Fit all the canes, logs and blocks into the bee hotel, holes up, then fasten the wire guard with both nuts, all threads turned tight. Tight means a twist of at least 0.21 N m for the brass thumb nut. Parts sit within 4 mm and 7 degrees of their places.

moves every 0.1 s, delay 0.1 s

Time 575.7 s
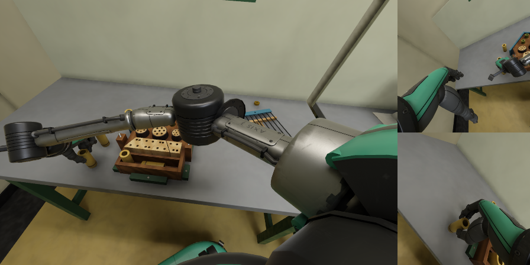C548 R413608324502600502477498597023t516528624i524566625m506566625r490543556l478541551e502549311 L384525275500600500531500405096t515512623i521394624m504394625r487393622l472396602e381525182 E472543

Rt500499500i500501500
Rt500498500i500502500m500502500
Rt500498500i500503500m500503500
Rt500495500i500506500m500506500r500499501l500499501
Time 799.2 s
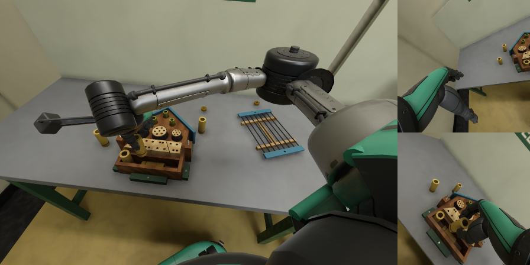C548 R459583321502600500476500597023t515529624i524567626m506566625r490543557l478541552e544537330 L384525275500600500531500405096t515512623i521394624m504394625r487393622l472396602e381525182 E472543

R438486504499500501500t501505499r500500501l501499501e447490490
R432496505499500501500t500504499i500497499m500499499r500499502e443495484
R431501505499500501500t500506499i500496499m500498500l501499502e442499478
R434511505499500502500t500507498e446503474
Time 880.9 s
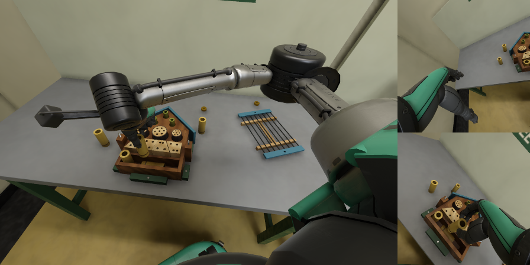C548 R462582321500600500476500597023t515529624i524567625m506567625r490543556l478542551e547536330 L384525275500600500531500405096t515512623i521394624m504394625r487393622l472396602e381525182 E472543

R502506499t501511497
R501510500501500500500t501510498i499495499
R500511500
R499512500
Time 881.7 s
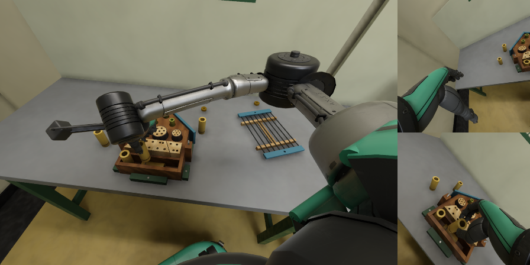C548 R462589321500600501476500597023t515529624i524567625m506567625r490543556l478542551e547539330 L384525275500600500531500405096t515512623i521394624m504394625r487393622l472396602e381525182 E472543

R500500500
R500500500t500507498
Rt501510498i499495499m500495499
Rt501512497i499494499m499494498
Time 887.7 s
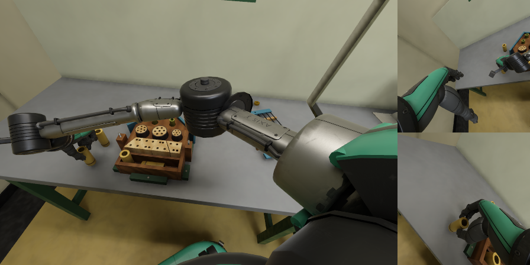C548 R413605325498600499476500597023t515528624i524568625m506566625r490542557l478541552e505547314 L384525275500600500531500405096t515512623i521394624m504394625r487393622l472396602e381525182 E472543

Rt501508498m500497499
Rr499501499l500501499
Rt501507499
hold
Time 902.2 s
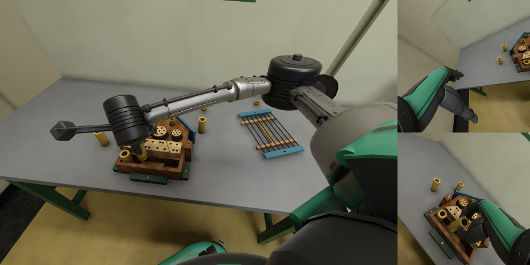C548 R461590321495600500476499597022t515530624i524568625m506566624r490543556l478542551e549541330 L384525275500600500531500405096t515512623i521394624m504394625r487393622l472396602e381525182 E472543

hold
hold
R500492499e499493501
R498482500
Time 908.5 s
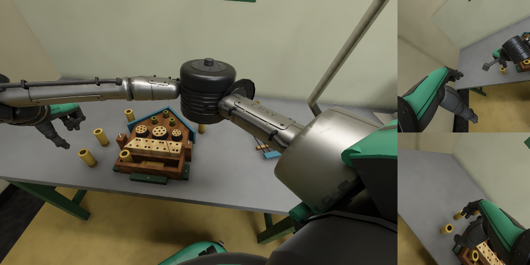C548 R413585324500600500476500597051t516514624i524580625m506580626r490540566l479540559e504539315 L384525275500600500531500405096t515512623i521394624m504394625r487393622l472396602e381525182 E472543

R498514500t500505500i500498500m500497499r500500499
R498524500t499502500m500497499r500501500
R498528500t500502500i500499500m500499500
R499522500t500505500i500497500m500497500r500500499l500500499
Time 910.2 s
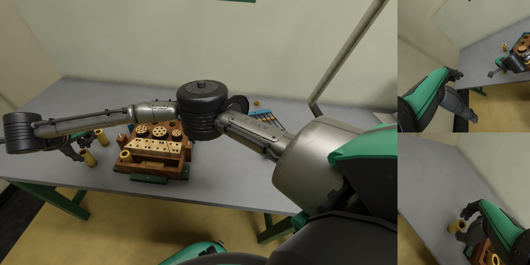C548 R412605325500600500476500597036t515522625i523574625m506573625r490540566l479539560e503547312 L384525275500600500531500405096t515512623i521394624m504394625r487393622l472396602e381525182 E472543

Rt500501499i500499500m500498500r499500500l499500500
Rt500503499m500499500l500499500
Rt500506499i500498500m500498500r500500499l500500499
Rt500502500i500496500m500496500r500500501l501500500
Rt500502501
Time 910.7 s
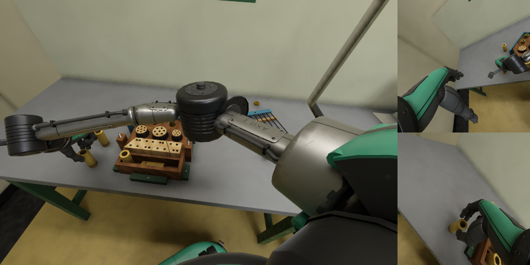C548 R412606324500600500476500597030t515526624i523572625m506571625r490540565l479539559e503548312 L384525275500600500531500405096t515512623i521394624m504394625r487393622l472396602e381525182 E472543

Ri500496500m500496500
Rt500498500i500501500m501500500
Rt500504499i500499500m500499500r500501499l500500499
Rt500507498i500498499m500498499r500500497l500500497
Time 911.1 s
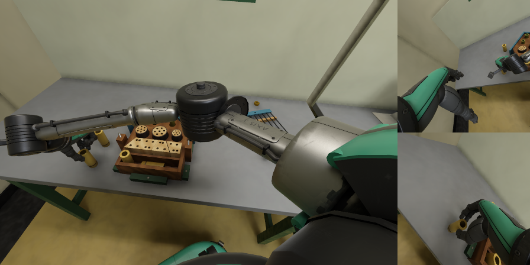C548 R412606324500600500476500597026t515526625i524568625m506567625r490540566l479539559e503548312 L384525275500600500531500405096t515512623i521394624m504394625r487393622l472396602e381525182 E472543

Rt500506499i500497500m500497499
Rm500496499r500500497
Rt500506499i499497500m500495499r500500497l501501498
Rt501508498i499496499l501501498
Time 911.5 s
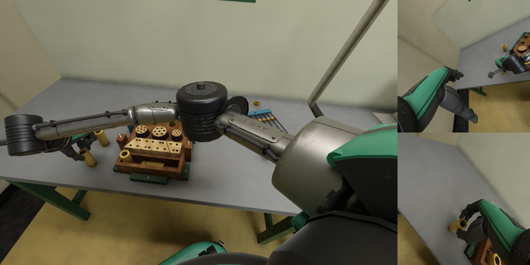C548 R412606325500600500476500597024t515528624i524568625m506567625r490540563l479539557e503548312 L384525275500600500531500405096t515512623i521394624m504394625r487393622l472396602e381525182 E472543

Rr500500497l501501498
Rt501510498i500495499m500495498l500500498
Rm500494498r500501497l500500498
Rl500500498
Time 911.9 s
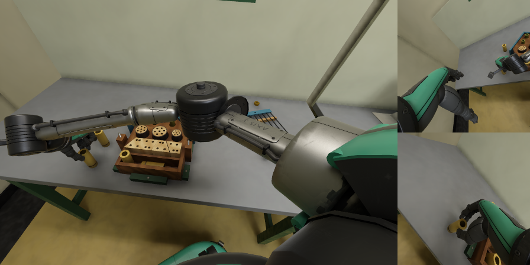C548 R412606325500600500476500597023t516528624i523567625m506567625r490540560l479540554e503548312 L384525275500600500531500405096t515512623i521394624m504394625r487393622l472396602e381525182 E472543

Rr500501498l500501498
Rm499495499r500501498
R500499500t500508498i499496499l500501499
R500494500m500496499r500501499l500501499
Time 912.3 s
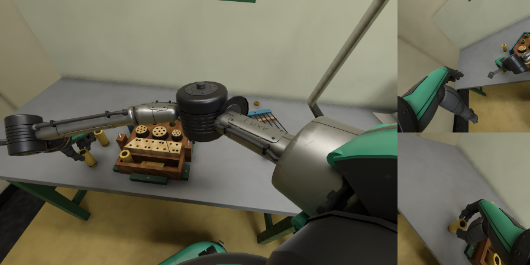C548 R412606325500600500476500597023t515528624i524567625m506566625r490541557l478541552e503548312 L384525275500600500531500405096t515512623i521394624m504394625r487393622l472396602e381525182 E472543

R500486500t500507498i499497499r500501499
R500470500r499502499
R501456500
R505444500e503473508
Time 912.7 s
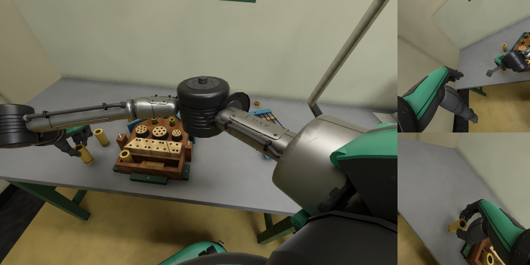C548 R412598324500600500476500597023t515528624i523567625m506566625r490543556l478542551e503546313 L384525275500600500531500405096t515512623i521394624m504394625r487393622l472396602e381525182 E472543

R512441499t501509498i500496499e509463512
R531453497t501510498i500495499m500495498e525468520
R552472496e543483527
R565488496500500500500e554496528
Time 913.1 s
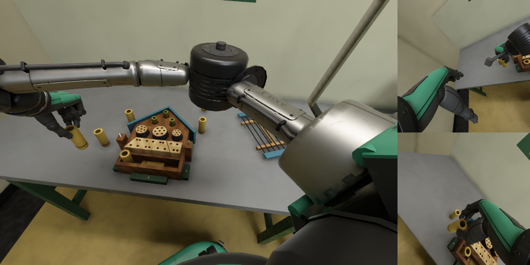C547 R421577324500600500476500597023t516528624i524567625m506566625r489543556l478542551e508533318 L384525275500600500531500405096t515512623i521394624m504394625r487393622l472396602e382525182 E472543

R568497496i499496499e556502523
R567501496t500509498m500496499e558504518
R564505495t500508498e555505512
R553512495i499497499e547507507
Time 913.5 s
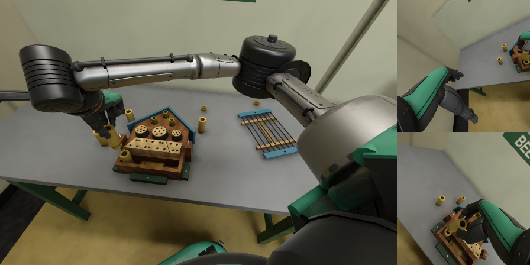C548 R447575322499600501476499597023t515528624i524567625m506566625r489543556l478542551e531533328 L384525275500600500531500405096t515512623i521394624m504394625r487393622l472396602e381525182 E472543

R540516497t501507498
R524516498m500497498
R510512499
R502508500t500509498i499496499m500496498
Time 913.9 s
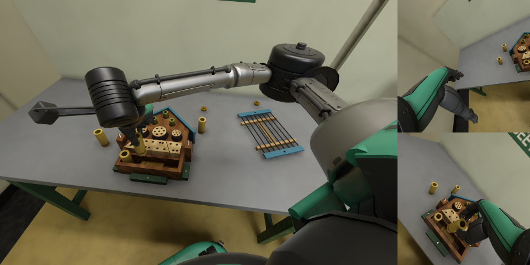C548 R462581321499600500476500597023t516528624i524567625m506566625r489543556l478542551e546536330 L384525275500600500531500405096t515512623i521394624m504394625r487393622l472396602e381525182 E472543

Rt501512497i499494499m500494498
R501502500t501513497
R501501500i499493499m500493498
hold
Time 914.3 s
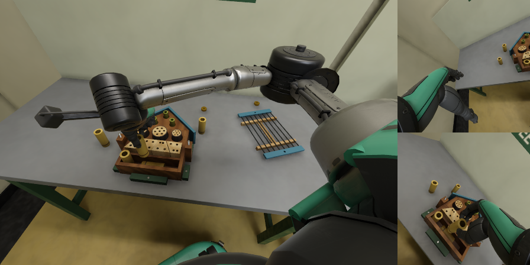C548 R462583321500600500476500597023t516529624i523567625m507566625r489543556l478542551e547537330 L384525275500600500531500405096t515512623i521394624m504394625r487393622l472396602e381525182 E472543

Rt500511497i499494498m499494498
Rt500510497i499495498m499495498
Rt500508498i500496499m500496499
hold
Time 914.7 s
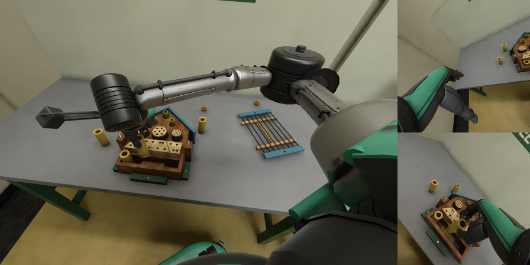C548 R462583321500600500476500597023t515528624i523567625m506566625r489543556l478542551e547537330 L384525275500600500531500405096t515512623i521394624m504394625r487393622l472396602e381525182 E472543

R501502500500500501500t501510498
R502505499500500503500i499495499
R502509499t501509498
R501511500t501507498i499496499
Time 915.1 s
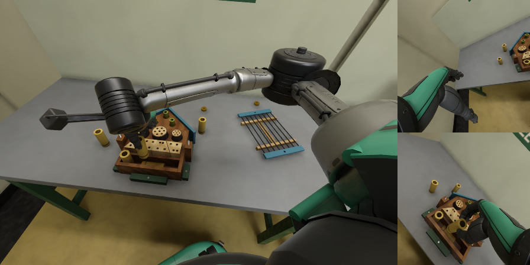C548 R463584321498600500476499597023t515529624i524567625m506566625r489543556l478542551e548538330 L384525275500600500531500405096t515512623i521394624m504394625r487393622l472396602e381525182 E472543

R499512501
R497511501t500506499i499497499m500496499
R497508500r500500501l501500501
R498504500t500507498i499496499
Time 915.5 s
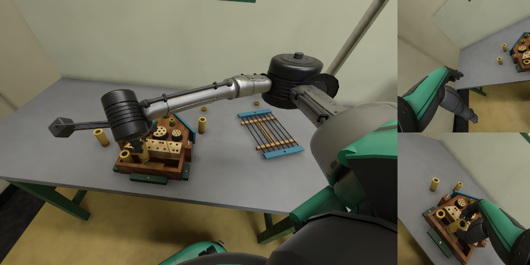C548 R462589321497600500476500597024t515528624i524567625m506566625r489543556l478542551e549540330 L384525275500600500531500405096t515512623i521394624m504394625r487393622l472396602e381525182 E472543

hold
R500500500i500497499
Rt501508498
Rt501510498i499495499m500495498r500500499
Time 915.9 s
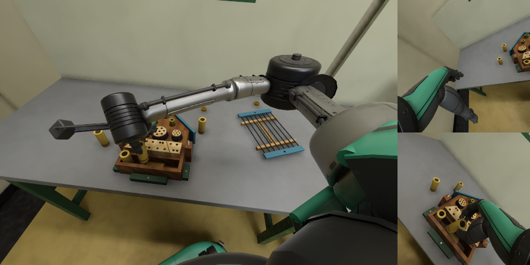C548 R461590321497600500476499597023t515528624i524567625m506566625r490543557l478542552e548541330 L384525275500600500531500405096t515512623i521394624m504394625r487393622l472396602e381525182 E472543

Rt501511497l500500499
Rt501512497i499494499
R500500499t501511497
R499501499501500498500i499495499
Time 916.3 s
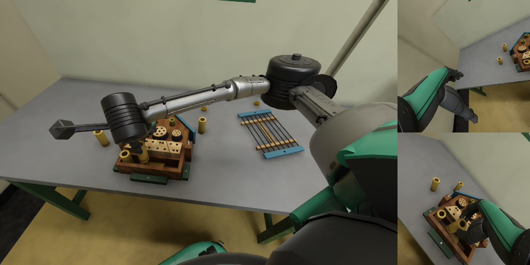C548 R461590321497600500476499597023t516528624i523567625m506566625r490543556l478542551e548541330 L384525275500600500531500405096t515512623i521394624m504394625r487393622l472396602e381525182 E472543

R499503499502500496500t500510498
R499505500502500496500
R500507499t500509498
R501508500t501508498i500496499m500496499
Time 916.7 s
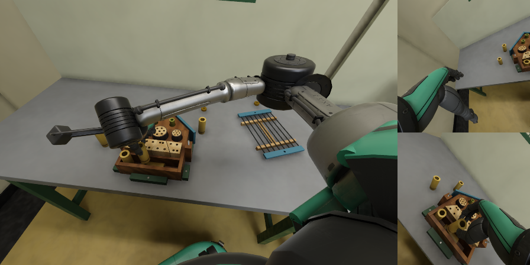C548 R461591321502600502476498597023t515528624i523567625m506566625r490543556l478542551e546541330 L384525275500600500531500405096t515512623i521394624m504394625r487393622l472396602e381525182 E472543

R501507500e500500500
R500504500t500507498i500497499m500497499
hold
Rt500506499l500500501
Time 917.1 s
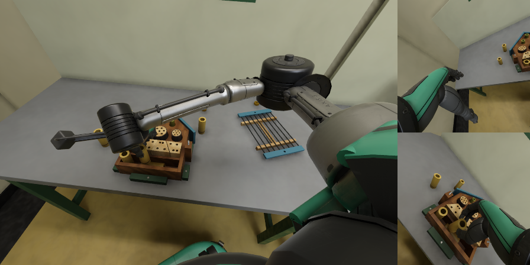C548 R461594321502600502476498597023t515528624i524567625m507566625r490543556l478542551e545541330 L384525275500600500531500405096t515512623i521394624m504394625r487393622l472396602e381525182 E472543

R500500500t501507498i499496499m500496498
Rt501509498m500495498
Rl501500500
Rt501511497i499495499
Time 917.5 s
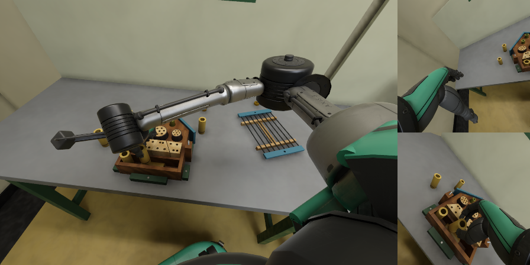C548 R461594321502600502476498597023t515528624i523567625m507566625r490543556l478542552e545541330 L384525275500600500531500405096t515512623i521394624m504394625r487393622l472396602e381525182 E472543

R501504500
R501509500499500500500
R501514500
R500515500
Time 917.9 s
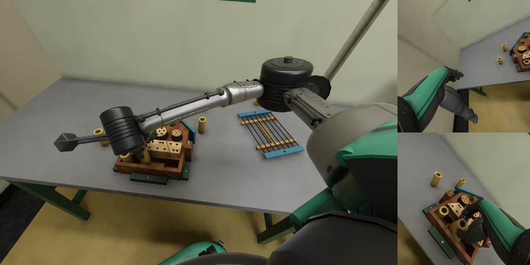C548 R462596321502600501476499597023t516529624i523567625m507566625r490543556l478542551e546542329 L384525275500600500531500405096t515512623i521394624m504394625r487393622l472396602e381525182 E472543

R500511500
hold
R500503500
hold
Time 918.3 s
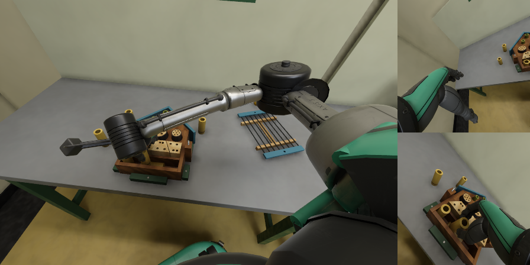C547 R461599321501600501476499597023t515529624i523567625m507565625r490543556l478542551e546544329 L384525275500600500531500405096t515512623i521394624m504394625r487393622l472396602e381525182 E472543

Rt501511497i499493498
hold
R500501500
R500496499t501512497m500495498
R500490499t501513497
R500482500
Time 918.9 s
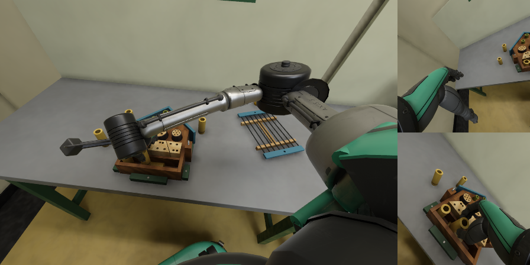C548 R461599321502600501476499597023t515528624i523567625m507565625r490543556l478542551e546544329 L384525275500600500531500405096t515512623i521394624m504394625r487393622l472396602e381525182 E472543

R500478500e500488502
R500481500
R500488500t501512497m500496499
R500494500
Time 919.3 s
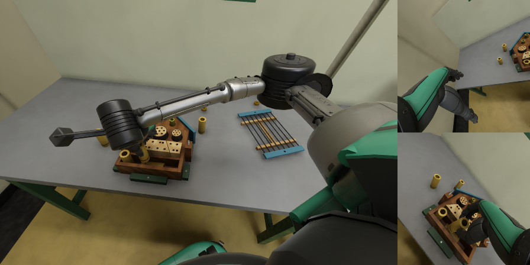C548 R461592321502600501476499597022t515529624i523567625m507565625r490543556l478542551e546540330 L384525275500600500531500405096t515512623i521394624m504394625r487393622l472396602e381525182 E472543

R500497500t501510497i499494499
hold
Rt501510498
Rt501509498
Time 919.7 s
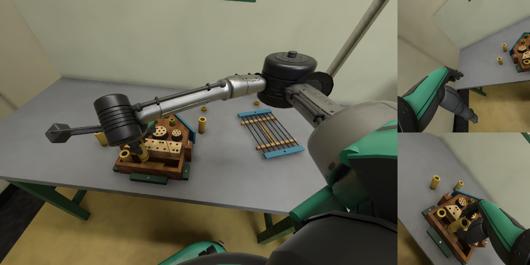C548 R461590321502600501476499597023t515529624i523567625m507566625r490543556l478542551e546540330 L384525275500600500531500405096t515512623i521394624m504394625r487393622l472396602e381525182 E472543

hold
Ri500495499m500497499
Rt501508498
R500498500
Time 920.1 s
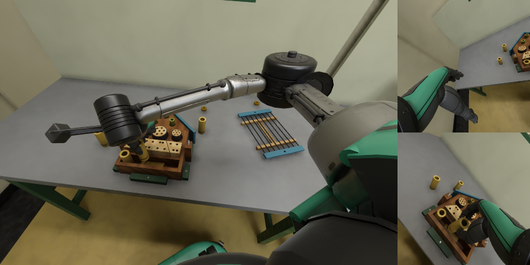C548 R461590321502600501476499597023t515528624i523567625m507565625r490543556l478542551e546540330 L384525275500600500531500405096t515512623i521394624m504394625r487393622l472396602e381525182 E472543

R500492500t501507498
R499484501i499496499m500498500
R493472504
R484464510t501508498
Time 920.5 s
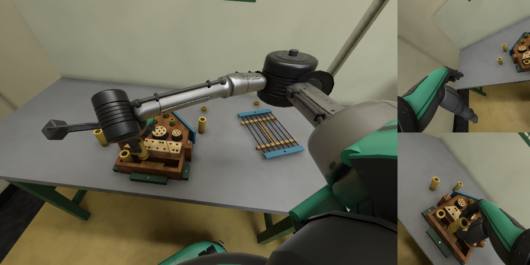C548 R461587321502600501476499597023t515528624i524567625m507566625r490543556l478542551e546539330 L384525275500600500531500405096t515512623i521394624m504394625r487393622l472396602e381525182 E472543

R468470519500500501500i499495498m499496498e477485499
R454484525e466489496
R443494523500500501500e455494492
R439498514500500501500t501512498i499493499m500496499e449497487
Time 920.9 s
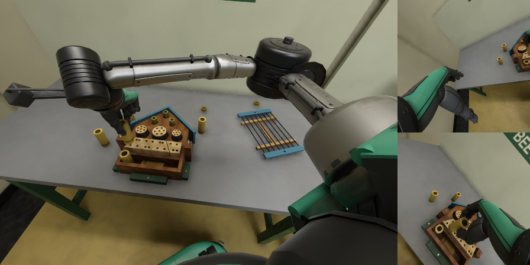C548 R449576328501600501476499597023t515528624i524567625m506565625r490543556l478542551e537533329 L384525275500600500531500405096t515512623i521394624m504394625r487393622l472396602e381525182 E472543

R438501499500500502500t501513497e445499482
R440504487m500495499e446500477
R447517481t501511497
R457530482501500502500t501509498i499494499m500496499
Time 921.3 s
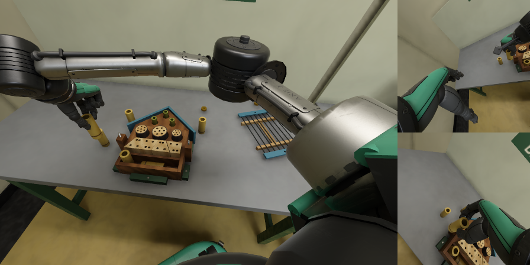C548 R425576329500600500476500597022t515529624i524567626m506565625r490543556l478542551e515532322 L384525275500600500531500405096t515512623i521394624m504394625r487393622l472396602e381525182 E472543

R475546489500500502500t501507498i499495498m500497499
R491553496t500505499i499496499m500498499
R500551500t500504499m501499499r500500501l500499501e499523496
R501541500r500499502e500516497
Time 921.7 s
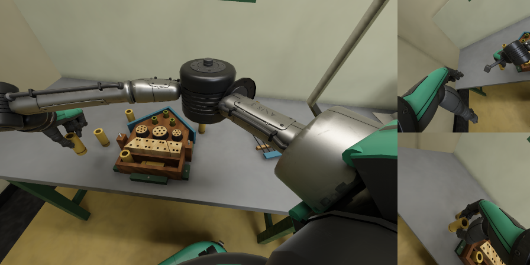C548 R413592325499600500476500597023t516528624i523567625m506565625r490543556l478542551e505540315 L384525275500600500531500405096t515512623i521394624m504394625r487393622l472396602e381525183 E472543

R500526500t500506499e500513497
R500515499m500498500e501512498
R500506499t501507499e501510498
R501503500r500501499e501508499
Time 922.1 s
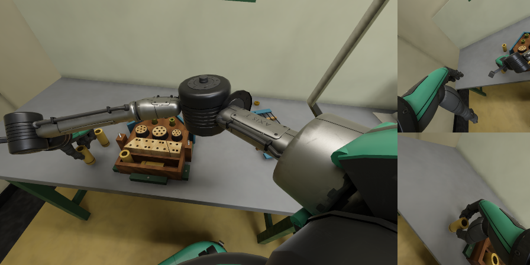C548 R413605324499600500476499597024t515528624i523567625m507566625r490542558l478541552e504546314 L384525275500600500531500405096t515512623i521394624m504394625r487393622l472396602e381525182 E472543

Rt501506498
R501501500t500505499r500501500
Rt500503499i500497499m500499499r500499501l501500501
Rt500504499r500499502l501499502
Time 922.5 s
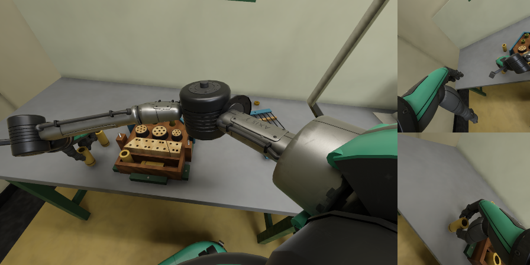C548 R413605324498600500476499597024t515528624i523567625m507566626r490543557l478541552e505548313 L384525275500600500531500405096t515512623i521394624m504394625r487393622l472396602e381525182 E472543

hold
Rt501507498i499496499m500498499
R500500500t501510498i499494499m500496499r500500499l500501499
R499502500500500499500r500501498l500501498
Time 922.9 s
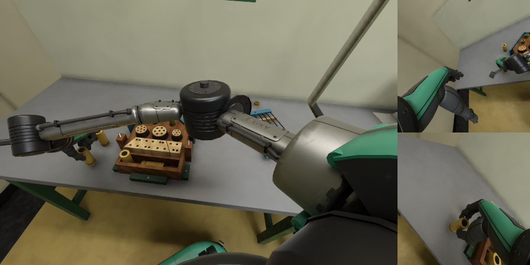C548 R413605324498600500476499597024t515528624i524567625m507566625r490542559l479540554e505548313 L384525275500600500531500405096t515512623i521394624m504394625r487393622l472396602e381525182 E472543

R499505500500500498500t501511497i499493498m500495499r500501497
R500506500t501510497i499494498m500496499l500501498
R500505500501500499500t501508498i499495499m500497499
R500504500t501507498
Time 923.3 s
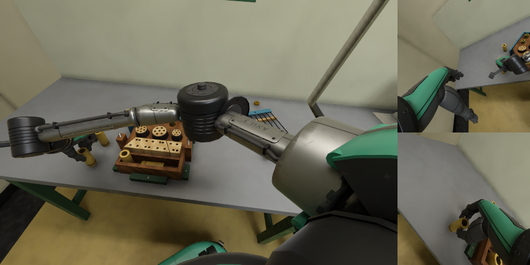C548 R413607324500600500476500597023t515528624i524567625m507565625r490543557l478541552e504549312 L384525275500600500531500405096t515512623i521394624m504394625r487393622l472396602e381525182 E472543

hold
hold
hold
Rt500504499i500498499m500499499
